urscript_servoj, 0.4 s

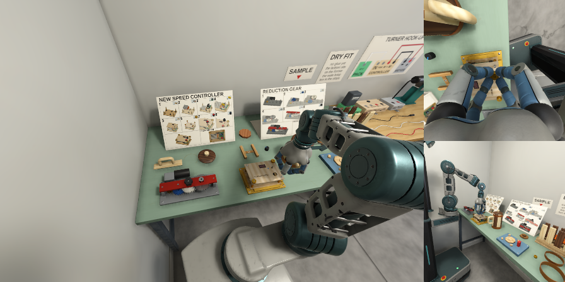R joints 98 -64 -8 128 0 60 -150, 260 -310 126, 0 0 -100, -45 89 0, 14, tips 0 -16 158, 16 0 157, 0 17 158, -17 0 158. Torso joints 574. Base. Camera 15 133 698, 65 -26 -71, -37 -93 0
servoj([1.7017, -1.1180, -0.1396, 2.2386, -0.0056, 1.0422, -2.6169])
rq_move(232)
set_thumb([0.000, -0.016, 0.158])
set_index([0.016, 0.000, 0.157])
set_middle([0.000, 0.017, 0.158])
set_ring([-0.017, 0.000, 0.158])
set_torso([0.574])
set_base([0.000, 0.000, 0.0000])

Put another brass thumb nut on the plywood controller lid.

servoj([1.7005, -1.1143, -0.0833, 2.3092, -0.0044, 0.9145, -2.6202])
rq_move(255)
set_thumb([0.000, -0.006, 0.153])
set_index([0.005, 0.000, 0.151])
set_middle([-0.002, 0.003, 0.151])
set_ring([-0.003, 0.000, 0.151])
set_base([0.000, 0.000, -0.0003])
